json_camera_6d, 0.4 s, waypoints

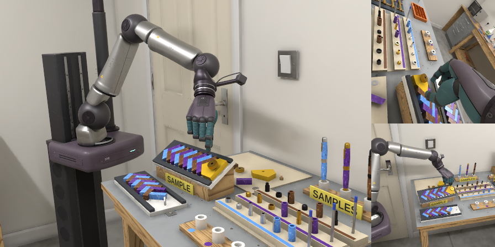R 64 60 1072, 4 98 21, -18 22 -96, 13, tips 15 27 124, 15 67 125, 7 43 74, -10 40 66, -22 39 60. Base. Camera 1295, -4 -97 -22
{"arm": {"position": [0.064, 0.060, 1.072], "rotation": [0.983, -0.004, -0.183, -0.178, 0.218, -0.960], "gripper": 0.013, "thumb": [0.015, 0.027, 0.124], "index": [0.015, 0.067, 0.125], "middle": [0.007, 0.043, 0.074], "ring": [-0.010, 0.040, 0.066], "little": [-0.022, 0.039, 0.060]}, "base": [0.000, 0.000, 0.000]}

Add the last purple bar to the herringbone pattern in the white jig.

{"arm": {"position": [0.160, 0.076, 1.113], "rotation": [0.990, -0.018, -0.138, -0.131, 0.222, -0.966], "gripper": 0.013, "thumb": [0.015, 0.027, 0.124], "index": [0.015, 0.067, 0.125], "middle": [0.007, 0.043, 0.075], "ring": [-0.010, 0.040, 0.066], "little": [-0.021, 0.039, 0.060]}, "base": [0.000, 0.000, 0.000]}
